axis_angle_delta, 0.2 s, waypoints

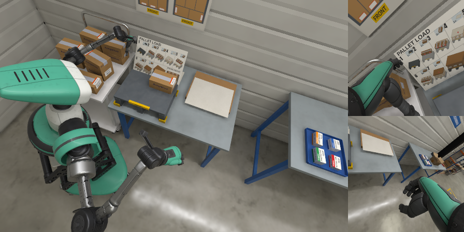R 403 -440 365, 0 1 -100, 100 -8 0, 30, tips 15 24 124, 21 70 125, 4 70 125, -12 70 122, -28 72 109. L 597 458 220, 0 -2 -100, -75 -66 1, 96, tips 15 29 113, 22 -122 114, 4 -123 115, -13 -123 111, -29 -119 90. Base. Camera 220 -626 1160, 34 39 -85, 86 -50 11

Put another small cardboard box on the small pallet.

right position: 0.0 0.0 0.0; gripper: 3.1; thumb: 0.0 0.0 0.1; index: 0.0 0.0 0.0; middle: 0.0 -0.1 0.0; ring: 0.0 0.0 0.0; little: 0.0 0.0 0.0
left position: -1.8 5.0 0.3; rotation: 0.85 -0.02 0.53 0.7; thumb: 0.0 0.0 0.0; middle: 0.0 0.0 0.0; ring: 0.0 0.0 0.0; little: 0.0 0.0 0.1
base: 0.0 0.0 0.0
